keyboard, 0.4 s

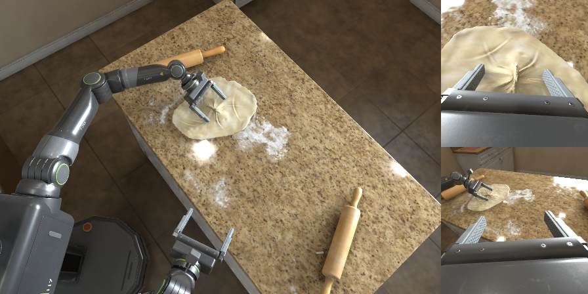R 4 873 141, 39 38 84, 91 0 -42, 110. L 21 1105 625, 70 57 -43, -53 0 -85, 110. Camera 2042, 4 92 38, 100 -4 0

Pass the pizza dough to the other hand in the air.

L> a1 f6
